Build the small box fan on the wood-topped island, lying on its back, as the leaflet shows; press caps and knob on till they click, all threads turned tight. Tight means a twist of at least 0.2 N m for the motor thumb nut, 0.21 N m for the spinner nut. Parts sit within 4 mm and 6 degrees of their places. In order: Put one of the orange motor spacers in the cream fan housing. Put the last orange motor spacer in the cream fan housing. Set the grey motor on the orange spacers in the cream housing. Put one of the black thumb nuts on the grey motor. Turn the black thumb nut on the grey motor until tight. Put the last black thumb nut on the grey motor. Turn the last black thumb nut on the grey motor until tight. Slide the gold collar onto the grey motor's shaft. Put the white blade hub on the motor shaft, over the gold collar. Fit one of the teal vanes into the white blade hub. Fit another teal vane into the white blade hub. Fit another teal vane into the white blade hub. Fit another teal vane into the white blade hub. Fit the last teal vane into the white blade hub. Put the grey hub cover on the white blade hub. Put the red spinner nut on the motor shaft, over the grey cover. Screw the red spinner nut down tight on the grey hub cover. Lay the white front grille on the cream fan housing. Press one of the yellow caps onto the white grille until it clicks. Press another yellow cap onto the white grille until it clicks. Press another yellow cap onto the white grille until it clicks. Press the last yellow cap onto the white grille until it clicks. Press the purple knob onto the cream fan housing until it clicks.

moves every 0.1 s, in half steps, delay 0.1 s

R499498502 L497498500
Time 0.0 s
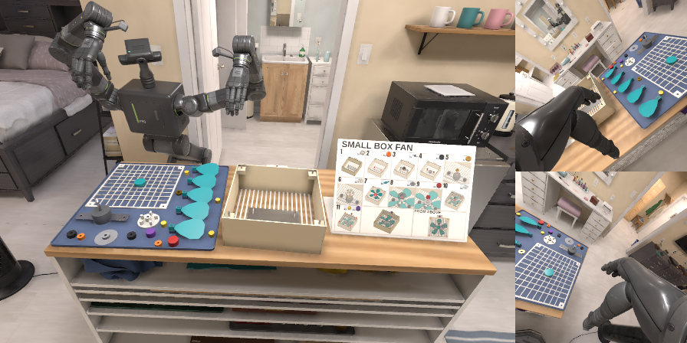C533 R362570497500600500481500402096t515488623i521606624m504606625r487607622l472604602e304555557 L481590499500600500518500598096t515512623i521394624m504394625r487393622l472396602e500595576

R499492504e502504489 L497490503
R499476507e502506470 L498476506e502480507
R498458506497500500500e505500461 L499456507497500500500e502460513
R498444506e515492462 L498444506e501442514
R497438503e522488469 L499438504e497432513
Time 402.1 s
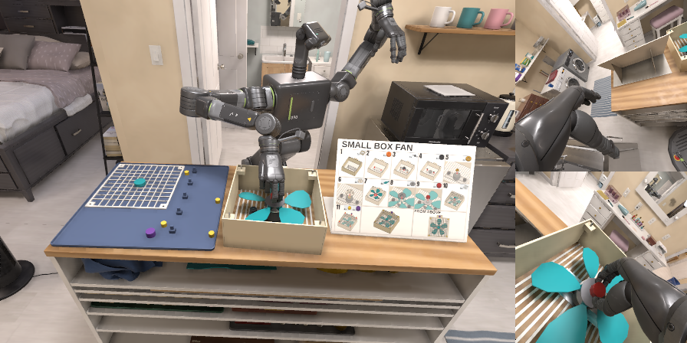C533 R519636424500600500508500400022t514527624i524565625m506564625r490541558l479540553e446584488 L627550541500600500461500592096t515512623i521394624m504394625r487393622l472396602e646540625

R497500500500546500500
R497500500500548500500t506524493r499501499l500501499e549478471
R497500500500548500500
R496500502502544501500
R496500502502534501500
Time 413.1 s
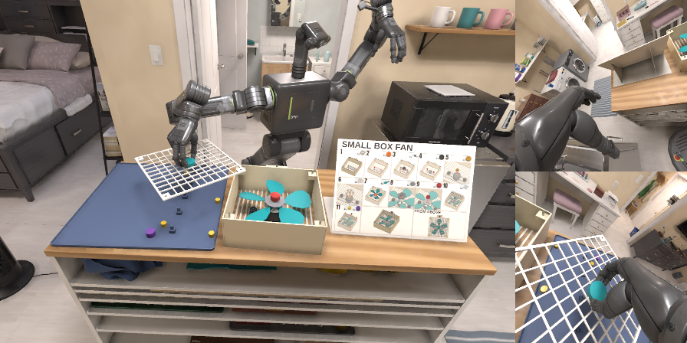C533 R450619447499600500463500407033t515522624i524570625m506570625r490543556l478542551e419609528 L627550541500600500461500592096t515512623i521394624m504394625r487393622l472396602e646540625

R640486455501452498500
R642488454501452498500
R643488455498450499500
R642486454498450499500e557438414
R639486457500452497500e565436416
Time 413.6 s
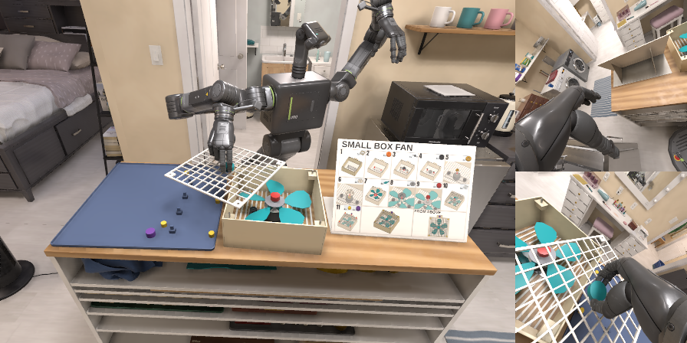C533 R488616435499600501506501400033t515522624i524570625m506570625r490543556l478542551e429593505 L627550540500600500461500592096t515512623i521394624m504394625r487393622l472396602e646540625

R629488459500456497500
R615498463498460496500
R589516469497468497500
R562534478497478497500
R536542486498488499500
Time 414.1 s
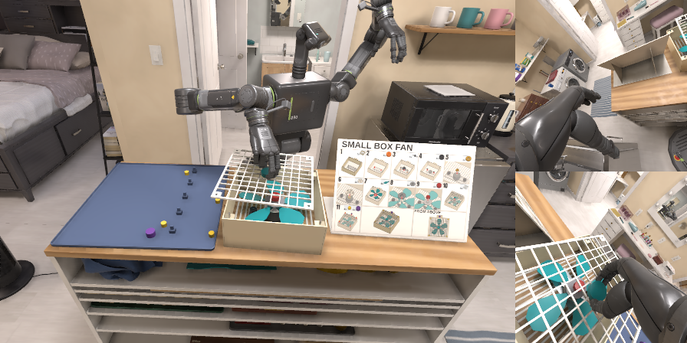C533 R514615426499600501537501407033t515522624i524570625m506570625r490543556l478542551e440585493 L627550540500600500461500592096t515512623i521394624m504394625r487393622l472396602e646540625

R517540493498494499500
R503524497
hold
hold
hold
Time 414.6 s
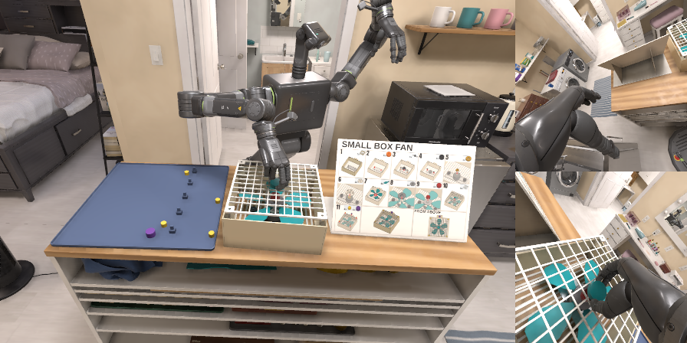C533 R520623424499600500542500409033t515522624i524570625m506570625r490543556l478542551e443587490 L627550541500600500461500592096t515512623i521394624m504394625r487393622l472396602e646540625

hold
hold
R496498502
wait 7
R497504500
R497508500
R496512502t502531490
R496512502
